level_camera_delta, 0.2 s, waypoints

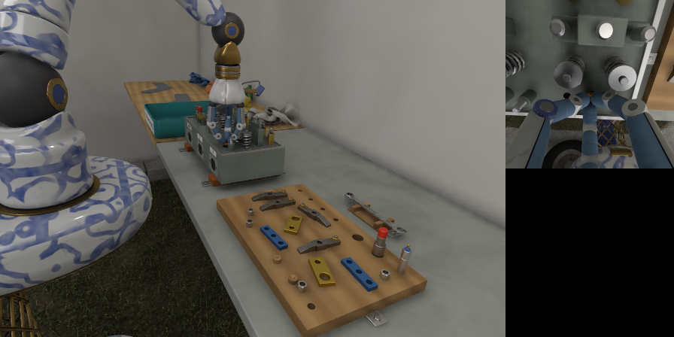R -55 258 764, 0 100 0, -3 0 -100, 4, tips 0 -9 147, 9 5 147, -9 6 147. Base. Camera 354, 2 41 91, 100 -4 0

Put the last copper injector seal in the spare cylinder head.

R499503496501500500496t500504498i494497497m506497497 B500500500
